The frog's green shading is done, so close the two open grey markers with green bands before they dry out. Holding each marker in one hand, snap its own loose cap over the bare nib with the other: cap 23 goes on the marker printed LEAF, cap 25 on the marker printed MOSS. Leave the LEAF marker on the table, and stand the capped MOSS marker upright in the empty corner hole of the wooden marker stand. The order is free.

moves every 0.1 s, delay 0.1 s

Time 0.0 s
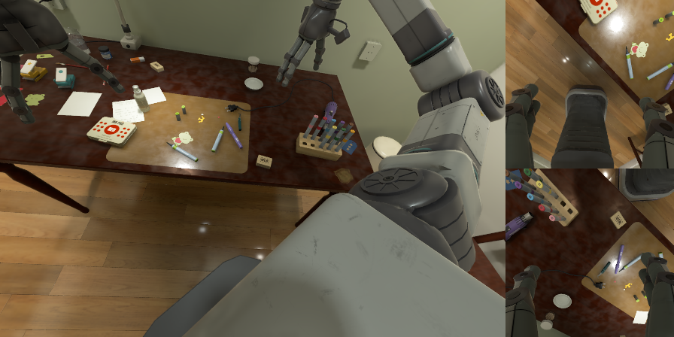C556 R543569380500600500424500435126t500425646i512574647m488574647e613547329 L425566325500600500576500565126t500575645i512426647m488426647e415490230

R501499498 L500499498
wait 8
R499499498 L499499498t500499500i500501500m500501500
R494503499500502500500t500506500i500494500m500494500e493510507 L495504495t500494500i500506500m500506500e491507501
R487508502500504501500t500512500i500489500m500489500e488514511 L489511492t500488500i500512500m500512500e483511498
R475514506500507501500t500511500i500489500m500489500e479521518 L480520486t500488500i500511500m500511500e479511494
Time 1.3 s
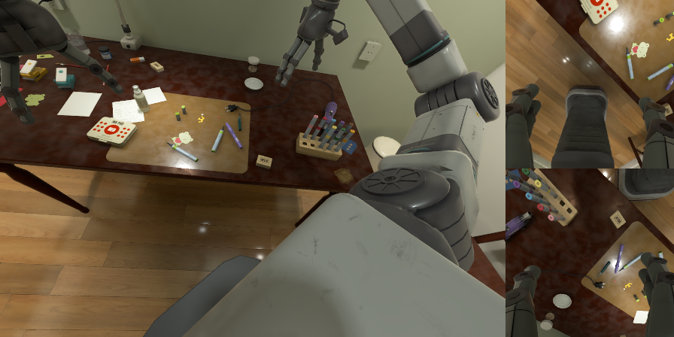C556 R542570380500600500423500436126t500426646i512572647m488572647e612549330 L424567324500600500576500565126t500573646i512428647m488428647e413490229

R464521509500510501500t500509499i500490499m500490499e470526523 L473529481t500490500i500511500m500511500e479510490
R458524511500511501500t500507500i500489500m500489500e468521522 L469534478t500493500i500511500m500511500e480509489
R458525511500512501500t500506500i500489500m500489500e470514519 L468535477t500495500i500511500m500511500e481510489
R458525511501512501500t500506500i500488500m500488500e470512517 L468533477t500495500i500511500m500511500e481510490
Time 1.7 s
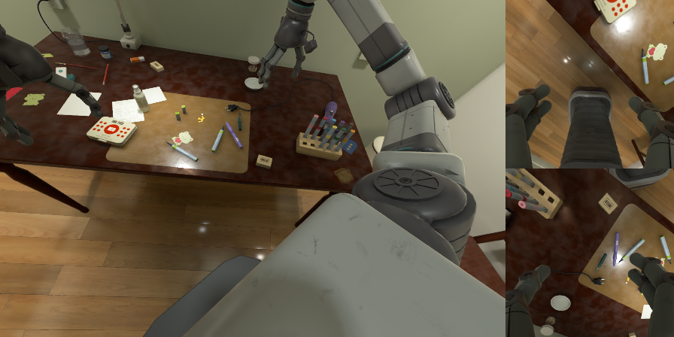C556 R526580384498600499414498449098t500441646i512556647m488556647e599558340 L412581316500600500576500565097t500558646i512445647m488445647e403495222

R459525510501512502500t500506500i500489498m500489498e469511516 L469534477t500494500i500511500m500511500e482512491
R459524511500512502500t500507499i500489493m500489493e468511514 L469533478t500493500i500511500m500511500e483512492
R458526511500512502500t500508500i500488488m500488488 L469536477t500492500i500511500m500511500e482516493
R457526511500512502500t500509498i500488486m500488486 L469534479t500491500i500512500m500512500e474525488
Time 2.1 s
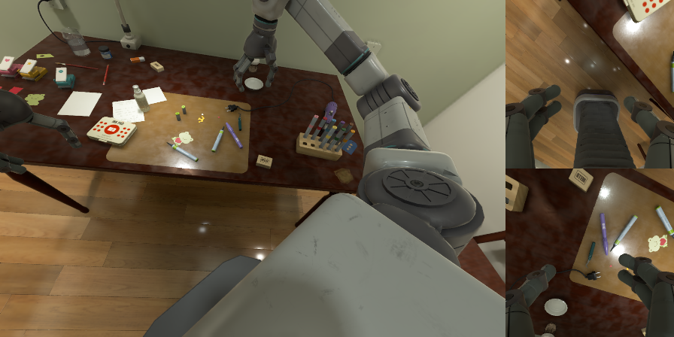C556 R510590389497600499407497463079t500447646i512543644m488543644e589562344 L400595308501600500576500565079t500553646i512456647m488456647e397498218

R458526511500512501500t500509494i500489490m500489490 L471532480t500491500i500512500m500512500e468535484
R459524511501511501500t500509491i500489495m500489495 L478522485t500491500i500512500m500512500e474532487
R459525510501511502500t500510488i500490499m500490499 L487513489t500491500i500513500m500513500e483524492
R460523511501512502500t500511489i500495500m500495500 L495504495t500489500i500506500m500506500e492513497
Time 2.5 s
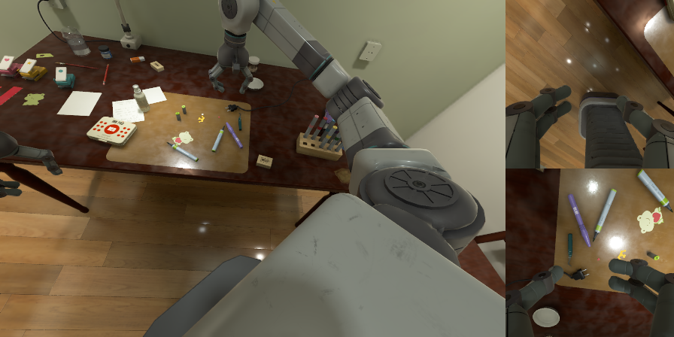C556 R491602394495600500402495480052t500459640i512528631m488528631e573568348 L388608300501600500576500565055t500542646i512470647m488470647e386510211

R460525511500512502500t500510493i500496500m500496500 Lt500488500i500506500m500506500
R459525511500512502500t500507497 Lt500487500
R458526511501512502500t500506500i500498500m500498500 L500498499t500498499i500503499m500503499
R458525511501512501500t500505500 Lt500495498i500505498m500505498
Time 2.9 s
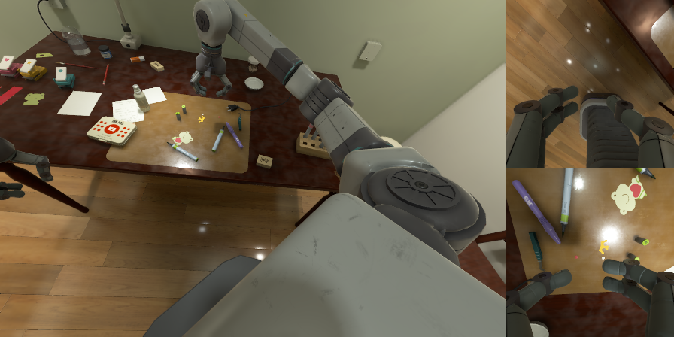C556 R473613400493600500400493498033t500471629i512522631m488522631e556572349 L387610299500600500576500565033t500529646i512478647m488478647e384512209

R458525511501512501500 Lt500495500i500501500m500501500
R459524511501511502500t500504499i500498499m500498499 Lt500494500i500502500m500502500
R463522510501510502500t500501500i500499500m500499500 Lt500493498i500504499m500504499
R472517507501508502500t500501499i500498499m500498499 Lt500499500i500499500m500499500
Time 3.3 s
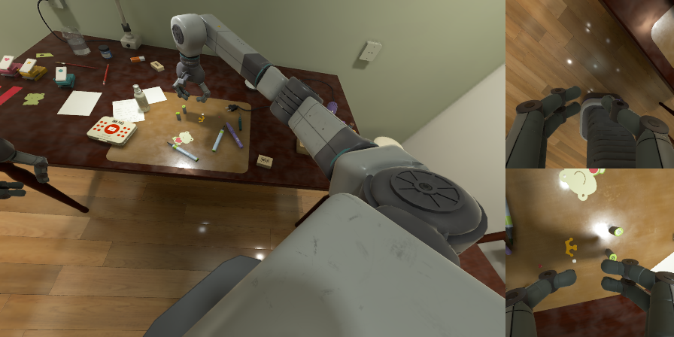C556 R455625405491600501402491516027t500476629i512521631m488521631e536572347 L387610299500600500576500565025t500523645i512481646m488481646e384512209

R483510504501506501500t500501500i500501500m500501500
R493503501i500501500m500501500
hold
R502498499
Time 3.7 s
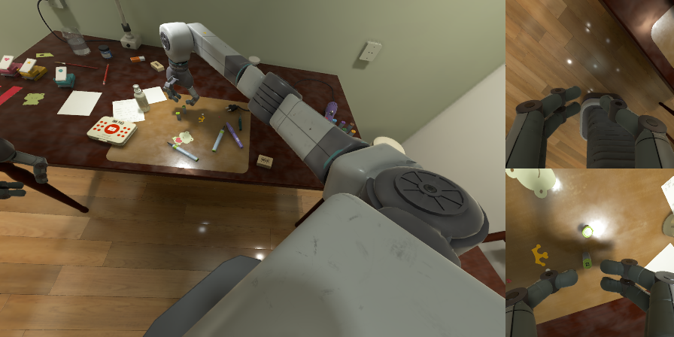C556 R446631407490600503404490525025t500478629i512520630m488520630e524570344 L387610299500600500576500565024t500522645i512481646m488481646e384512209

hold
hold
hold
R501498498
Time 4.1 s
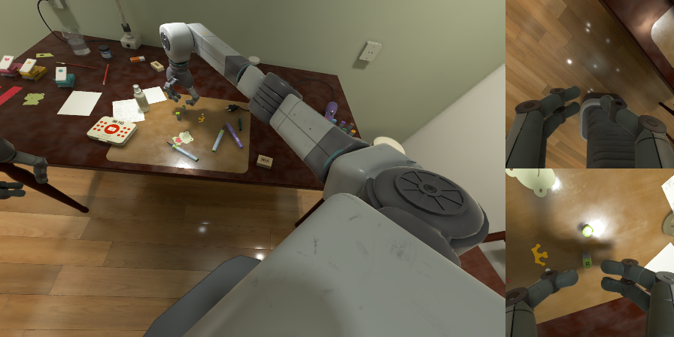C556 R446631408490599503404490525025t500478629i512520630m488520630e524570344 L387610299500600500576500565025t500522645i512480646m488480646e384512209

R501497498 L501498498
R502496497 L501497498
hold
hold
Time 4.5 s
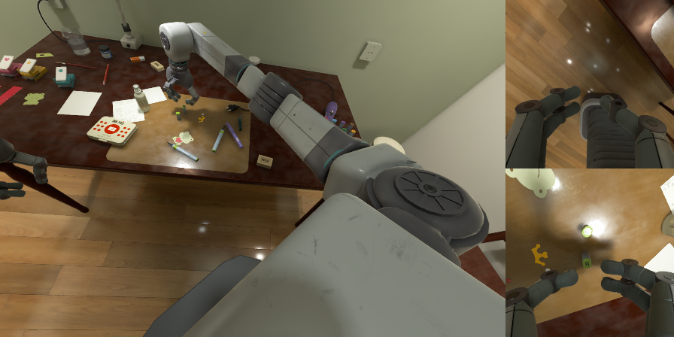C556 R446631407490599503404490525026t500478629i512520630m488520630e524570344 L387610298500600500576500565025t500522645i512480646m488480646e384512209

hold
R501502498
R501507499
R501513499499499501500
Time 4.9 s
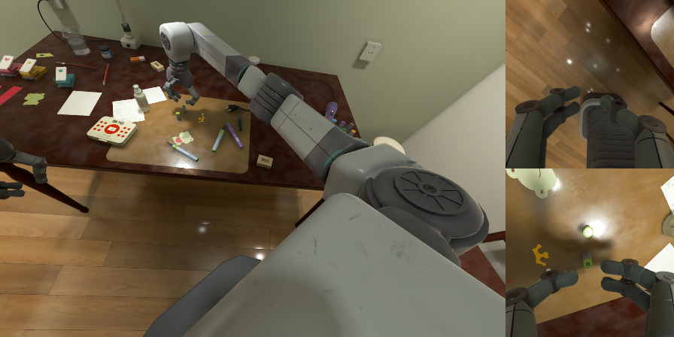C556 R446631407490599503404490525026t500478629i512520630m488520630e524570344 L387609299500600500576500565025t500522645i512480646m488480646e384512209

R501517499
R501515498
R501511498
R502507498
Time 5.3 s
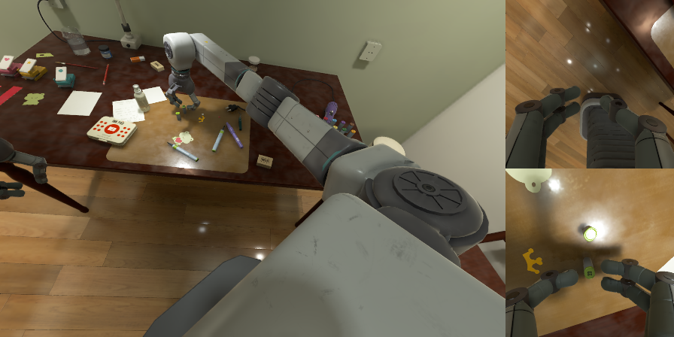C556 R446638407489599502404489524026t500478629i512520630m488520630e522572343 L387609298500600500576500565025t500522645i512480646m488480646e384512209

R502504498
hold
hold
hold
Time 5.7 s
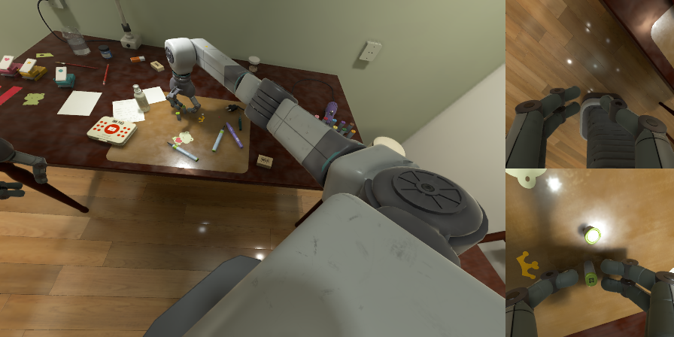C556 R446641408489599502404489524026t500478629i512520630m488520630e522573343 L387609298500600500576500565025t500522645i512480646m488480646e384512209

Rt500505500i500495500m500495500
hold
hold
Rt500503500i500495500m500495500
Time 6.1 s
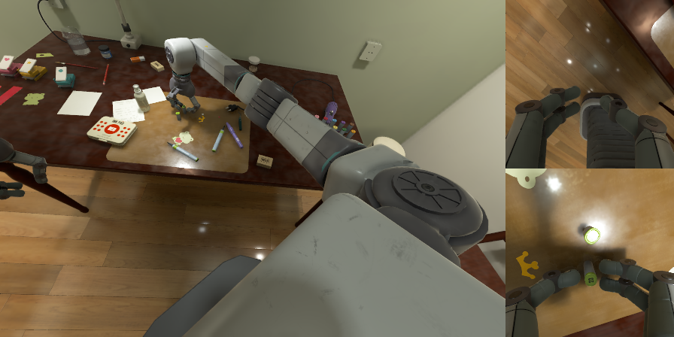C556 R446641408489599502404489524019t500481629i512517630m488517630e522573343 L387609298500600500576500565025t500522645i512480646m488480646e384512209

Ri500495500m500495500
Rt500503500i500495500m500495500
Rt500503500i500495500m500495500
Rt500504500i500495500m500495500
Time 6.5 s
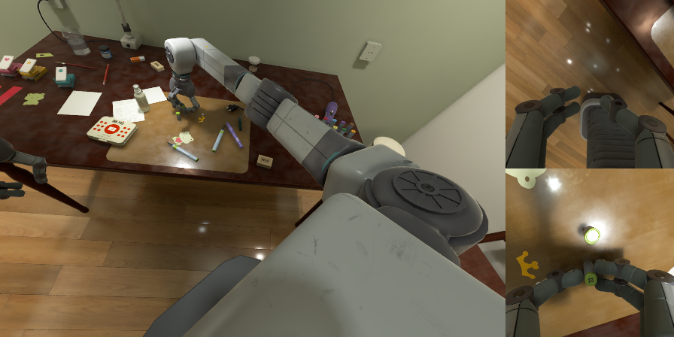C556 R446641408489599502404489524010t500485629i512512630m488511630e522573343 L387609298500600500576500565025t500522645i512480646m488480646e384512209

Rt500499500i500498500m500495500
Ri500501500m500495500
Rt500502499i500498499m500499500
Rt500507496i500495497m500499498
